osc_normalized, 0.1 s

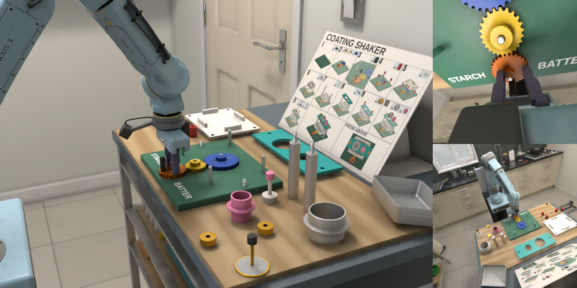R 502 74 912, 0 0 -100, 0 -100 0, 28. Camera 201 -891 1367, 36 85 -38, 92 -40 -2

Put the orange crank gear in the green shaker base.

[0.000, 0.007, 0.010, 0.000, 0.000, 0.000, 0.23]
